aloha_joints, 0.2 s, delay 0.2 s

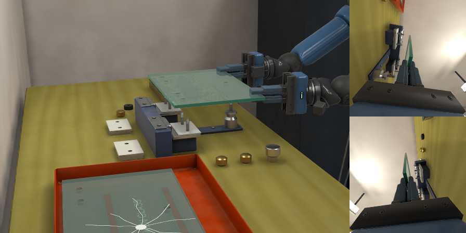R joints -9 -16 79 5 28 -94, 498 -156 110, 99 12 0, 0 0 -100, 8. L joints -21 -14 77 27 30 -114, 499 109 111, 99 -14 0, 0 0 100, 8. Torso joints 845. Base. Camera 964 1306 454, -21 -93 -30, -97 22 -3
[-0.368, -0.253, 1.351, 0.469, 0.525, -1.986, 0.08, -0.162, -0.284, 1.373, 0.082, 0.487, -1.643, 0.08, 0.845, 0.000, 0.000, 0.000]

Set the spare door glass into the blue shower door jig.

[-0.163, -0.263, 1.325, 0.061, 0.541, -1.627, 0.00, -0.359, -0.237, 1.301, 0.418, 0.582, -1.940, 0.00, 0.845, 0.000, 0.000, 0.000]
